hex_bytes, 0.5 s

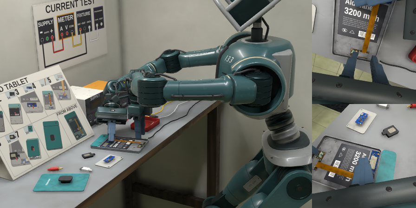R -183 683 1619, 1 68 -73, -98 -15 -15, 0. L -76 661 1613, 0 100 0, 30 0 95, 30. Base. Camera 704, -1 32 95, 100 3 0

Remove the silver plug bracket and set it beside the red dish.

800800800800800800FFF807802936800800800BAB800800800
